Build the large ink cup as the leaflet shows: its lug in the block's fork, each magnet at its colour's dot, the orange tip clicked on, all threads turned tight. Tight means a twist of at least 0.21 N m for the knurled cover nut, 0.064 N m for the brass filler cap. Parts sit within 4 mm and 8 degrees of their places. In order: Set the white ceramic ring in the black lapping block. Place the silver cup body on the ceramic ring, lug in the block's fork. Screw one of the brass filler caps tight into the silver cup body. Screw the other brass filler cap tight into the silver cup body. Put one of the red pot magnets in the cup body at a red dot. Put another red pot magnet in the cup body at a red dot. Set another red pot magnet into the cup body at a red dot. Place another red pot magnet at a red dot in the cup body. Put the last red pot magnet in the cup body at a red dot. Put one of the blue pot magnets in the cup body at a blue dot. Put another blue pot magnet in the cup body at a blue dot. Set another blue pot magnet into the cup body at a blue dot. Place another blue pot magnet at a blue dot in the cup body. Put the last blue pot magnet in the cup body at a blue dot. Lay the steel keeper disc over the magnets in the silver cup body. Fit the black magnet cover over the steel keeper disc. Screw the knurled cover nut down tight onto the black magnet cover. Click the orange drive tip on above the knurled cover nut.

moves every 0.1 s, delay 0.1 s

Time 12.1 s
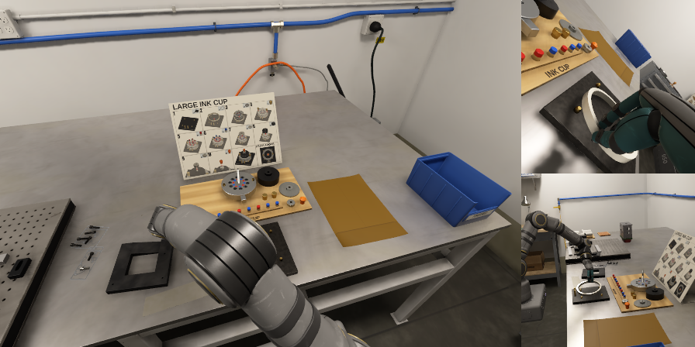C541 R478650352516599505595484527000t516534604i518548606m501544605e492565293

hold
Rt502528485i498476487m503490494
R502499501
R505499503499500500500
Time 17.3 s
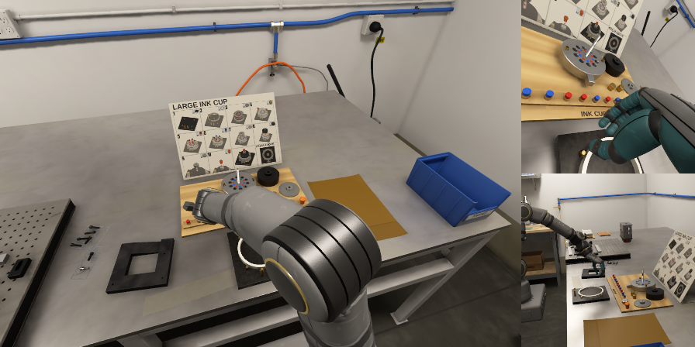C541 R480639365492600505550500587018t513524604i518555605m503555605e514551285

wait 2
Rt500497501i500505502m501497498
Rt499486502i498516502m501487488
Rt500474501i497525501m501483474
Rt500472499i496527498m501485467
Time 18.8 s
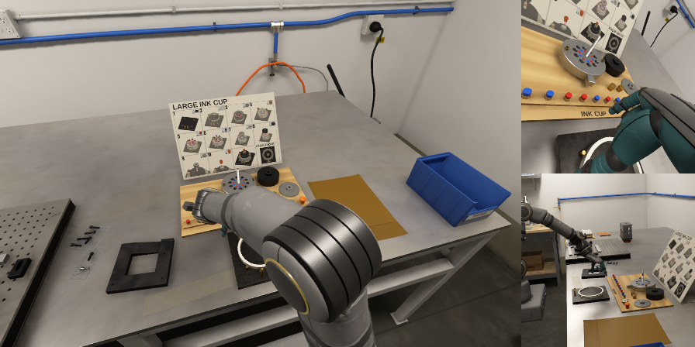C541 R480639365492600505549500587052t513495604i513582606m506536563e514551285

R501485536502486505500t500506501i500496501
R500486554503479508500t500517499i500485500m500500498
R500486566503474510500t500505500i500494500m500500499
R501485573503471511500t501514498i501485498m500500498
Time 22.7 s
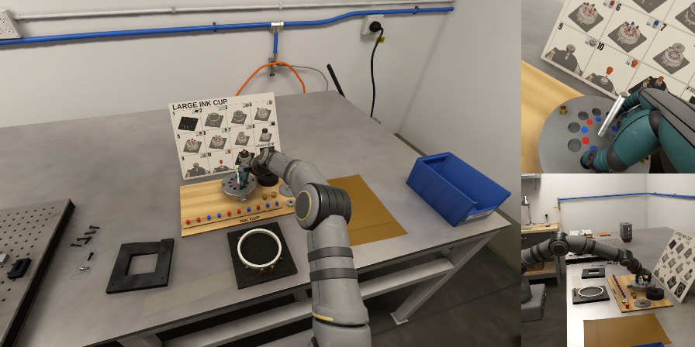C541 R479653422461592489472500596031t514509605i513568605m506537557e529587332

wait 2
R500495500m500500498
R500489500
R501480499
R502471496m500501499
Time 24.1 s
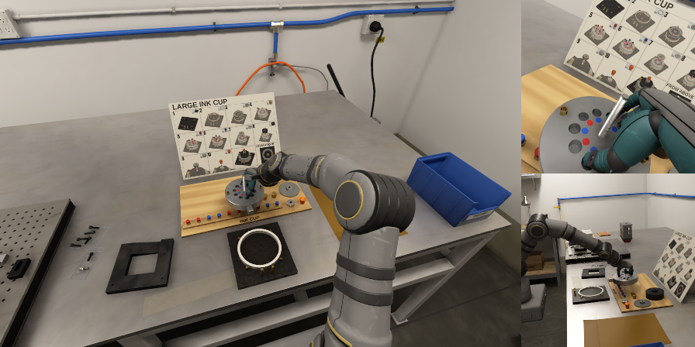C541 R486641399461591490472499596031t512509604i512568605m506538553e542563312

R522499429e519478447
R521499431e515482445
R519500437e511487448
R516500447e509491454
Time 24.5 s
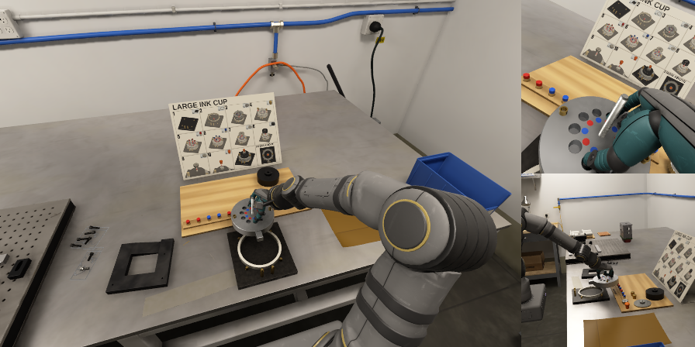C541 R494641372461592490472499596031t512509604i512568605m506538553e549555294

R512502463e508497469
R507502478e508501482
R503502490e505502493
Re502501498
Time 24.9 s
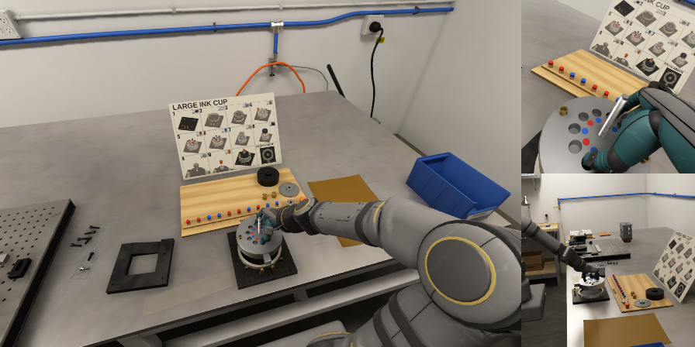C541 R499642357461592489472500596031t512509604i512568605m506538553e553553281

hold
hold
R501500500500501500500
R501502500500502500500
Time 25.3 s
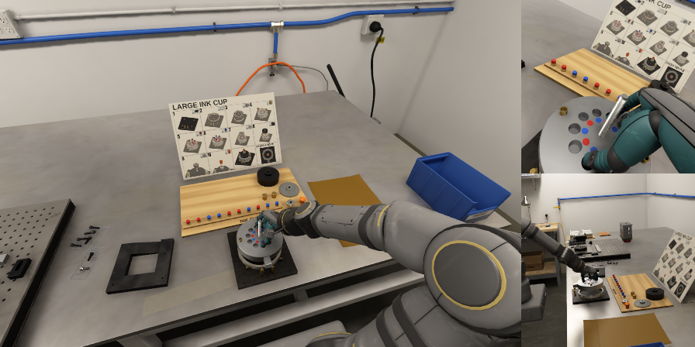C541 R499643356461592489472500596031t512509604i512568605m506538553e554553281

R501504500
R501506501499502500500t505534491
R501506501
R501506501
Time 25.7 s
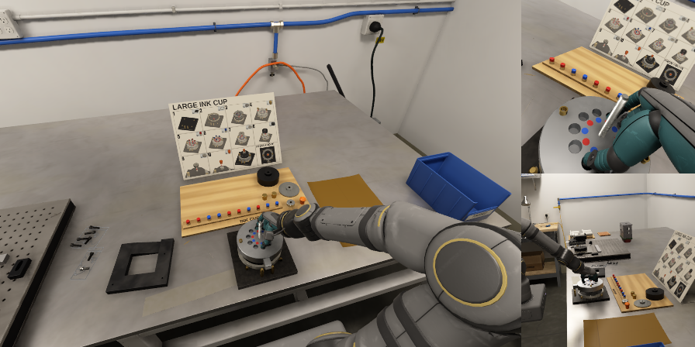C541 R499645356461592489474500596031t512509605i512568605m506538553e555554282

R500505500
R500504500
R500503500
hold
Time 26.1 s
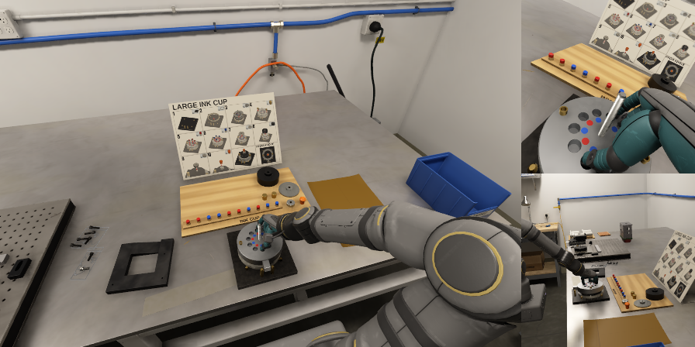C541 R499647355461591489474501597031t513509605i512568605m506538553e556555284

R501499501
hold
hold
hold
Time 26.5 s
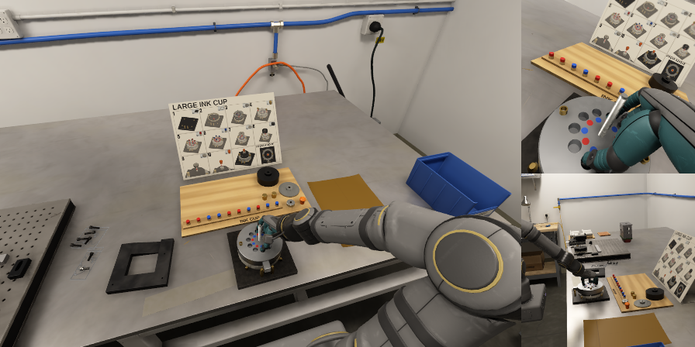C541 R499648355461592489474501597031t513509605i512568605m506538553e557555285

R500499501501499500500
R500501501501498501500
R500502501501498501500
R500503500
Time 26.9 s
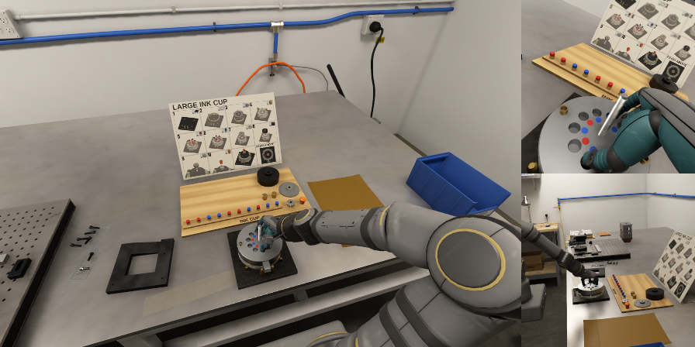C541 R499649356461591489473500596031t513509605i512568605m506538553e558556285

R501503500500499500500
R500503500
R501502500
hold
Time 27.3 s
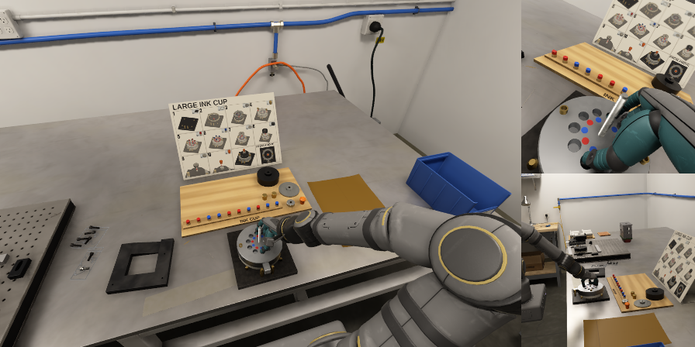C541 R499650355461591489472499596031t514509605i512568605m506538553e560557287

hold
Rt502534491
hold
R500501500t501526495i503474494
Rt500509499i501491499
R500500500t500499500i500501500
Rt500499500i500501500
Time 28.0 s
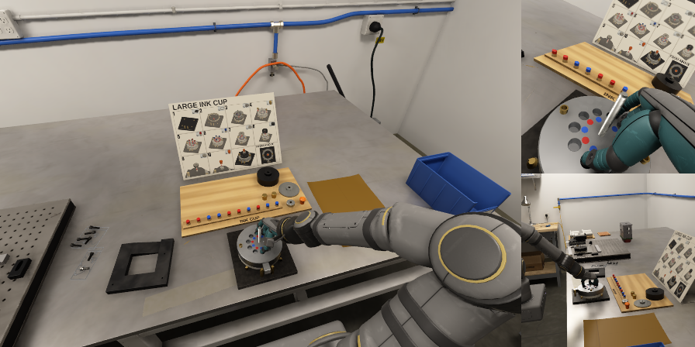C541 R499651355461591489472499596032t514509604i512569605m506538553e560558287

Rt500498500i500501500
Rt500498500i500501500
Rt500494499i500504500m500500501
Rt500495500i501505500m500499505
Rt499496500m500500505
Rt498496500m500500505
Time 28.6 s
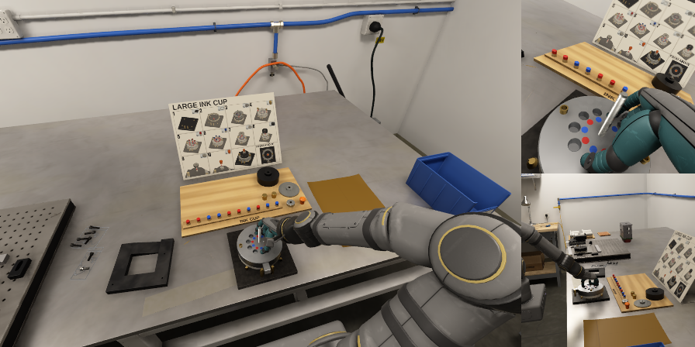C541 R499651355461591489472499596035t514507604i512572605m506537555e560558287

R500499500i501505500m500500505
R500494501i501505500
R500489501t498496500i501505500
R502483502t498495500i501505500
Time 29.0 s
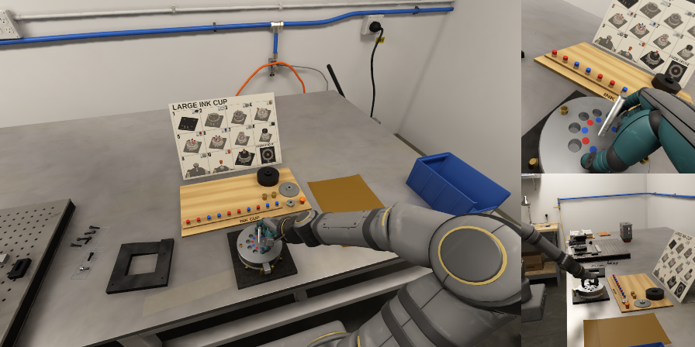C541 R499650355461591489472499596036t513506605i513573605m506537561e560557287

R505480502t499499500i500501500e484490482
R515479505t501508500i500492500e485490480
R524480509501500498500t502521498i501479499m500500498
R526480519503500489500t501501500i500498500m500500501
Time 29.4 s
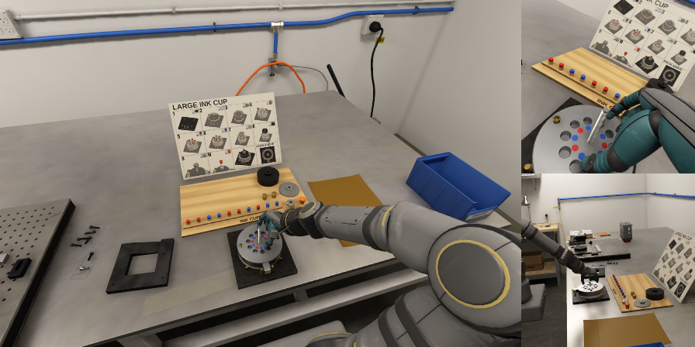C541 R502643357461591489472499596034t512508605i513572606m506537562e555554281

R522480529505500480500i499505500
R514483533506500474500
R509487533506500474500
R506492526505500479500
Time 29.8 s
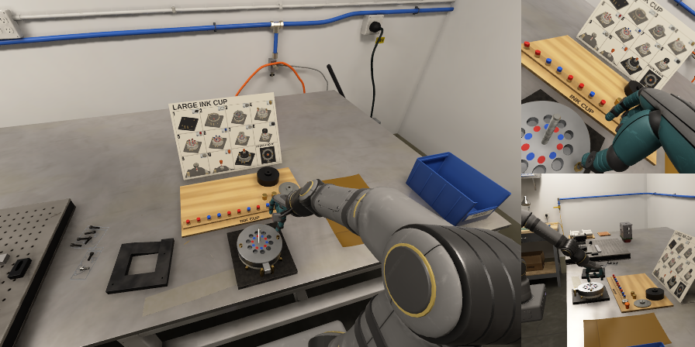C541 R510636366483598495472500596035t513507605i513572606m506537563e541549278

R504494518504500486500
R502497510503500492500
hold
hold
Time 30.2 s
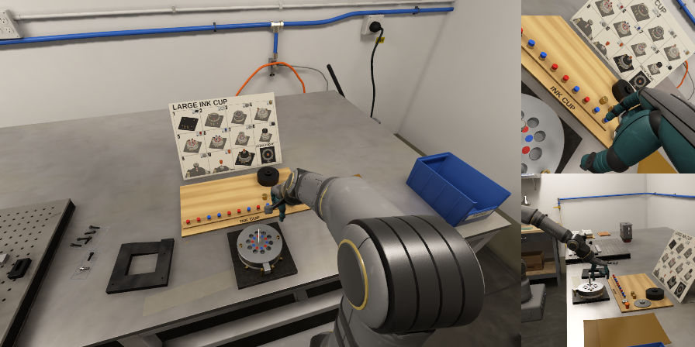C541 R512634372500600500472500596036t513506605i513572606m506537563e530549280

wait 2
Rt500499500i500501500
Rt500496500i502505500m499500509
Rt500490500i504509500m498512529
Rt500486499i505514499m499531539
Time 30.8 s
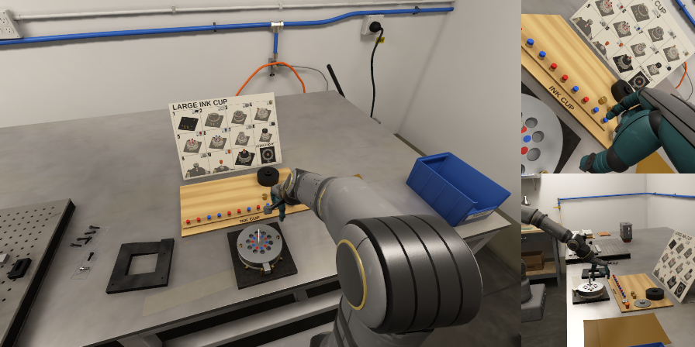C541 R512634372500600500472500596037t513505605i513574606m505536565e530549280

Rt500487498i505510499m501549531
Ri504507499m501537514
Rm501522501
Rt500499500m501511500
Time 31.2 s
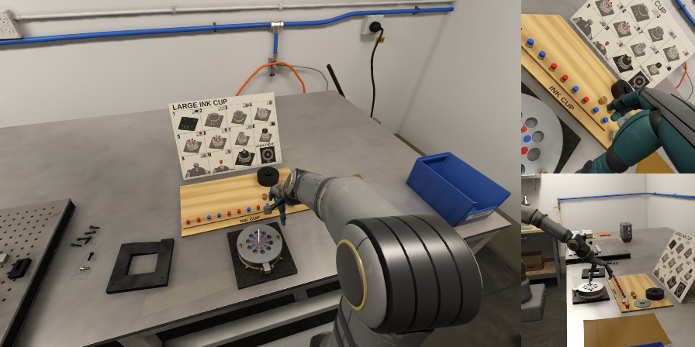C541 R512634372500600500472500596081t513490603i520588605m505581606e530549280

hold
Rm500504500
hold
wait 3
R500494500t500504501i500497501m500499500e514500499
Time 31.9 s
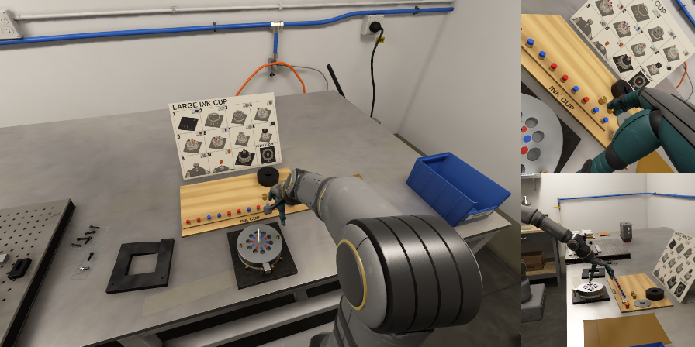C541 R512634372500600500472500596081t513490603i520589604m505590605e530549280

R500489502500499500500t500511501i500491501m500493500e523501498
R501491506500497501500t500515501i500486501m500488500e522502504
R502498511500495500500t500513500i500488500m500488500e513503511
R501502514500492500500t500511500i500490500m500488500e512504516
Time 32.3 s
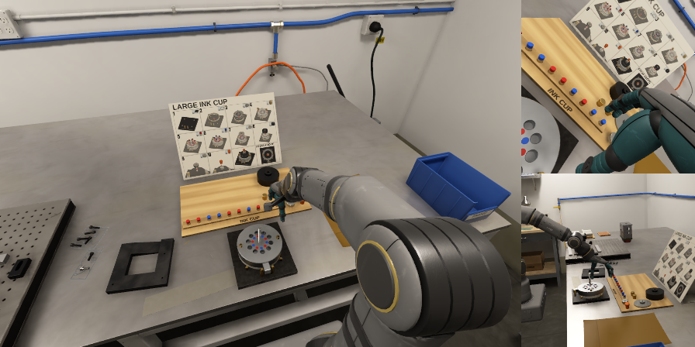C541 R512632373500600500471500596069t513500605i520580606m505583605e535549280

R500505515500491500500t500512500i500489500m500488500
R501506515500491500500t500512500i500489500m500488500
R501506515500492500500t500505500i500490500m500488500
R501508524500487500500t500503500m500495500
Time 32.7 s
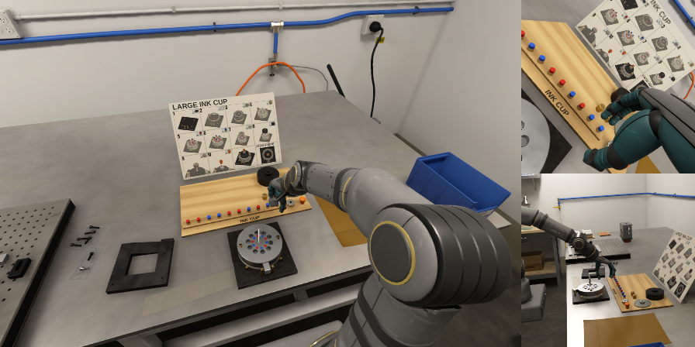C541 R512633377500600500462500593044t513512605i520568606m505570605e541551286

R500515541500477500500t500503500m500495500
R501524557500467500500t500506499i500496499m500498499
R502530566500462500500t500501500i500499500m500499500
R503531565501462500500t500505499i500498499m500497499
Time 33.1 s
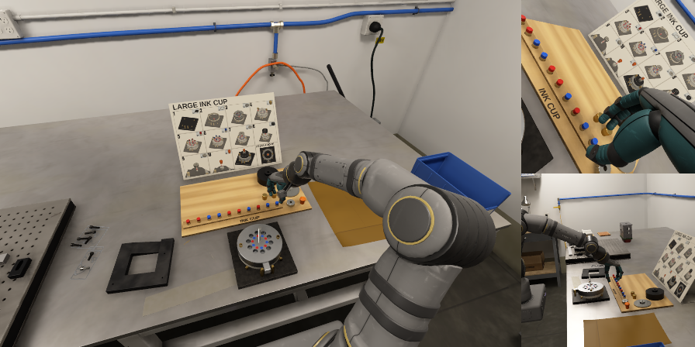C541 R512637390500600500440500580029t513518605i520559605m505561605e554561303

R503528559501466500500t500499500i500501500m500499500
R502525544501473500500
R502522526501484500500
R501516511501493500500
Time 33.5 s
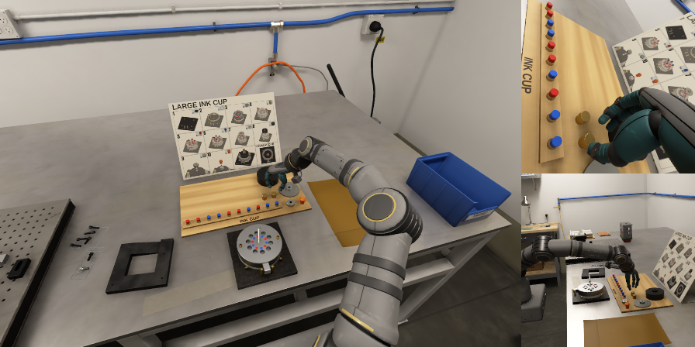C541 R512647410500600499412500548027t513520604i520559605m505559605e556588326

hold
hold
hold
hold
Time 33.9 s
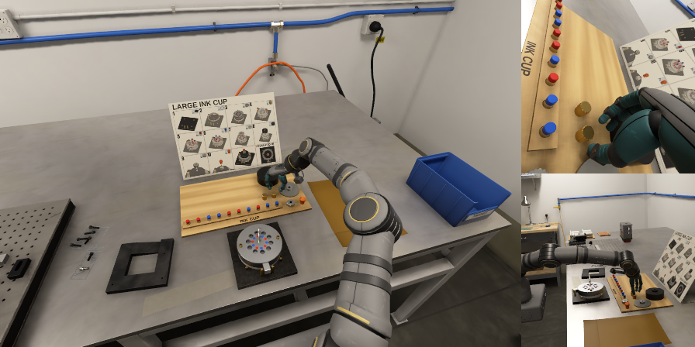C541 R513652413500600500409500542028t513519604i520559605m505559605e554593329

hold
hold
R500498500
hold
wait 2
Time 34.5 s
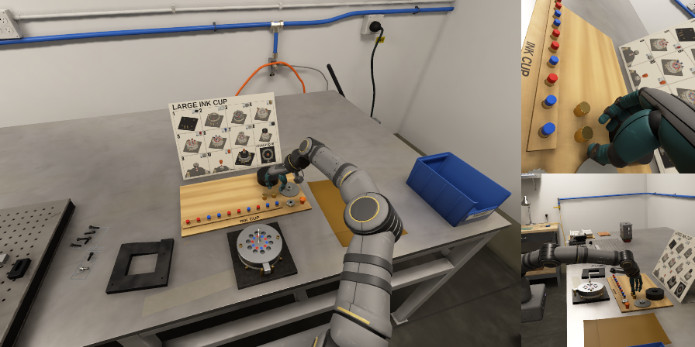C541 R513651413500600500409500542028t513519604i520559605m505559605e554593329

R499502498
R498505496
R497509493
R497512493t500502500i500498500m500498500
R498512495t500504500i500496500m500496500
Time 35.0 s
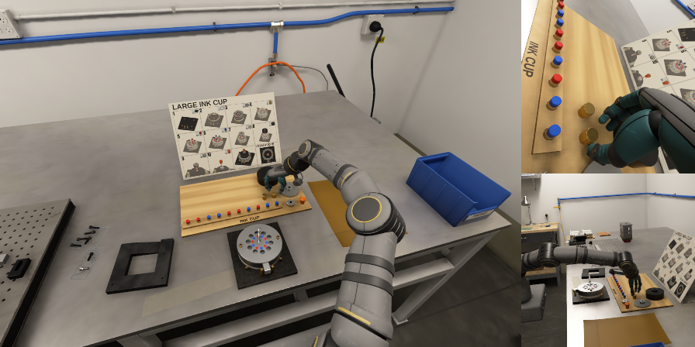C541 R512653412500600500409500542028t513519604i520559605m505559605e555593329

R499510497t500504500i500496500
R500506499t500504500i500495500m500496500
Rt500504500i500495500m500496500
hold
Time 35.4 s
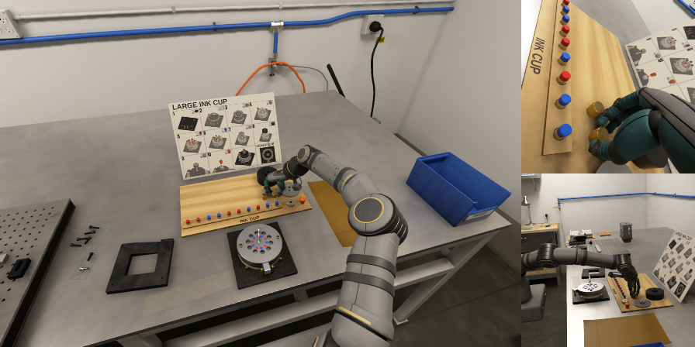C541 R512657411500600500409500542018t513524604i520554605m505555605e556593328

Rt500503500m500497500
Rm500499500
Rt501510497i499495498m500496498
Rt501517494i498492497m500493497
Rt501518493i498491497m500492496
R500500500t501515495m500492497
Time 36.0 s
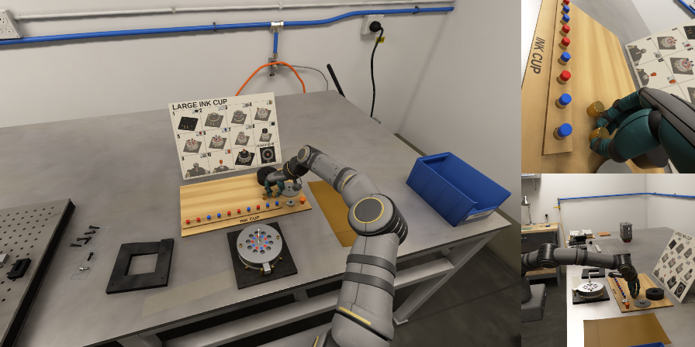C541 R512657411500600500409500542012t513527604i520551605m505552605e556593328

Rt501511497i499493498m500494498
hold
hold
R500501500t501512496i499494498
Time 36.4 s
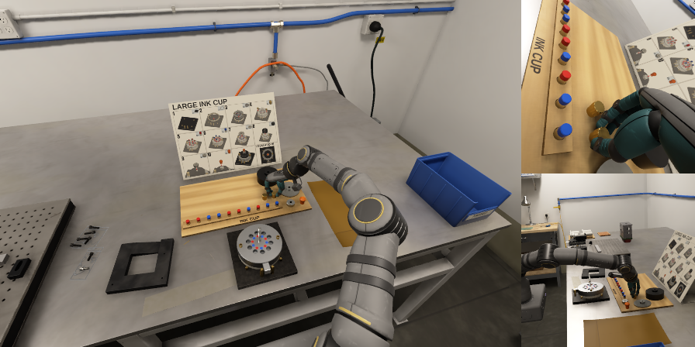C541 R512657411500600500409500542012t513527604i520550605m505552605e556593328

hold
hold
R500495500t501513496m500494498
R500488498500499500500t501515495i499493498m499493497
R500477490500494500500t501513496i499494498
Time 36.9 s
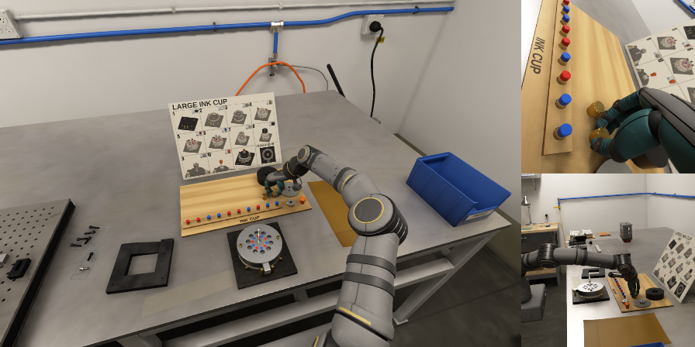C541 R512656411500600500409500542012t513527604i520550605m505552605e556593328

R500470479500488500500t501512496m500494497
R501472460500477500500
R500480443500467500500t502514495m500493497e524486479
R500486432499461500500t502516494i499492497m500492497
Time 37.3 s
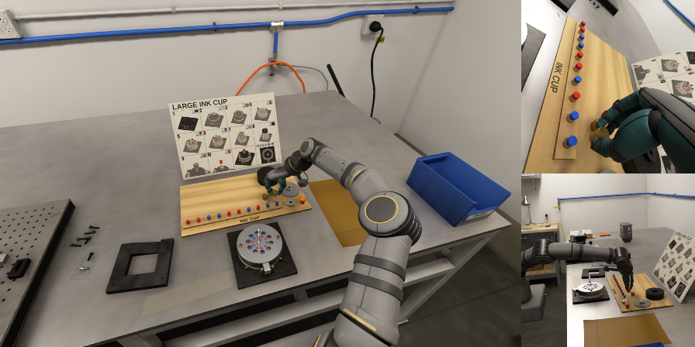C541 R512647402500600501403500525012t513527604i520550605m505552604e559588325

R500488429499458500500t502518494i499491497m499491497
R501488428499457500500
R501488429499458500500m500491496
R500490435499462500500t502515494i498492497
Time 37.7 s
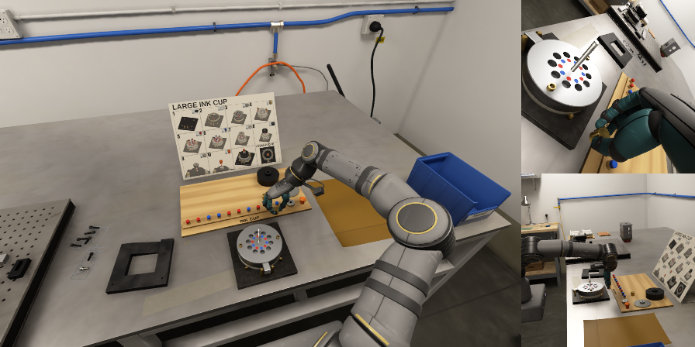C541 R512644380500600501402501482010t513528604i521550605m504552605e567583317

R500493445499468500500t502513495i498494498m500492496
R500501464498478500500t501512496m500493497
R500507481t501512496i498495498e505505499
R500508493t501513496i498494498m500493497
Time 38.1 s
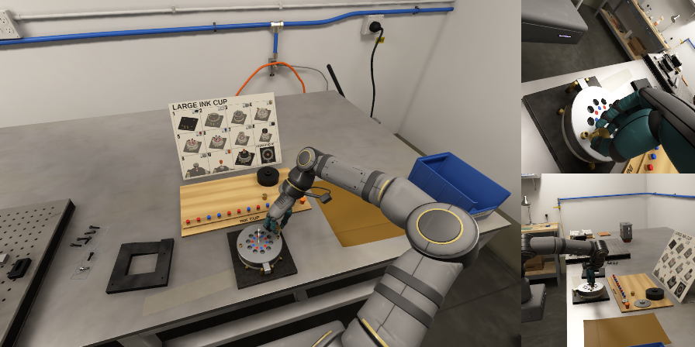C541 R512642360500600501417501444011t513527604i520550605m505552605e571580311

Rt501508498i499496499m500495498
R500501500t501509497
hold
hold
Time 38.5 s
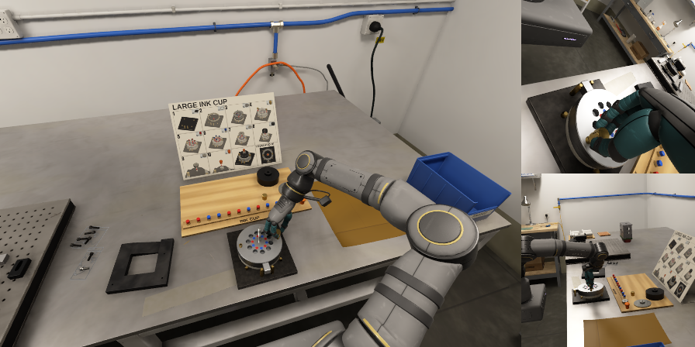C541 R512643359500600500418500443012t513527604i520550605m505552605e572581311

hold
R501502500t500511497i499495498m500494498
R501505499
R501507499
R500506500m499494497
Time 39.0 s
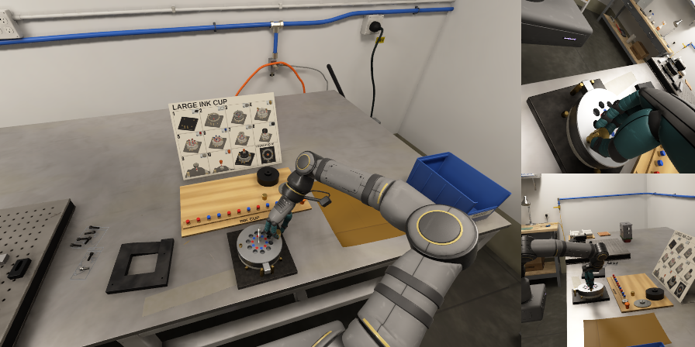C541 R512644359500600500418500443012t513527604i520550605m506552605e572582311

R500504500
R500502500500503500500
R500501501500522500500t501513496m500494498
R499501501501543500500t502516494i499494498m500493497
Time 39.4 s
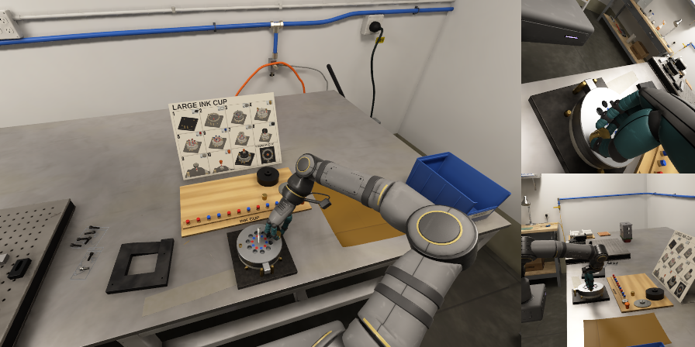C541 R512645358500600500418500443011t513526604i520549605m505552604e572582311

R499501501501559500500t502518493i498493497m500491496
R499501501500565500500
R499501501500567501500
R500500501500567501500
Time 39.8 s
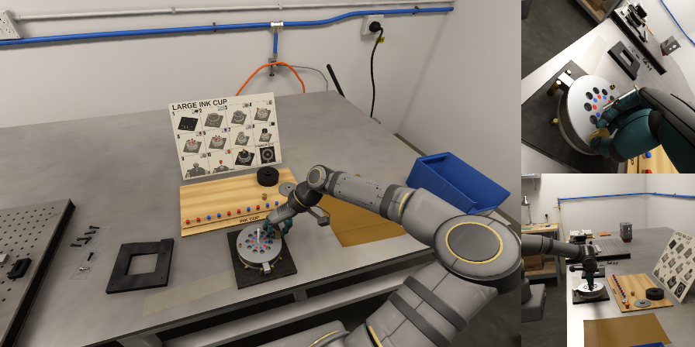C541 R512645359501600500400501500011t514527604i520549605m505552604e574572298

R500500501500567501500
R500500501500564500500
R501501501500549500500
R501501500500533500500
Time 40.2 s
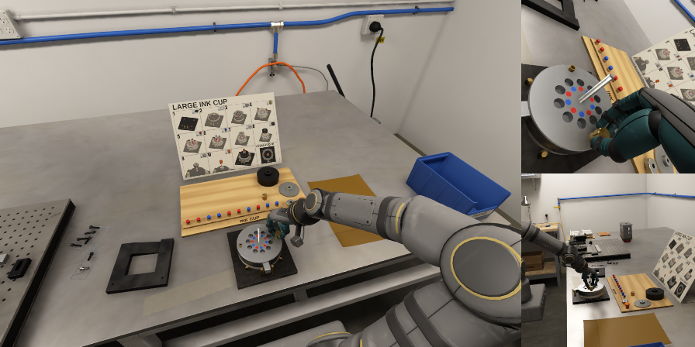C541 R512645359500600500431500573011t514528604i519550605m505552604e558555282

R501501501500521500500
R501501501500517500500t500515495i499493498m500492497
R501500501500516500500t500517494i499492498m500491496
R501500501500516500500
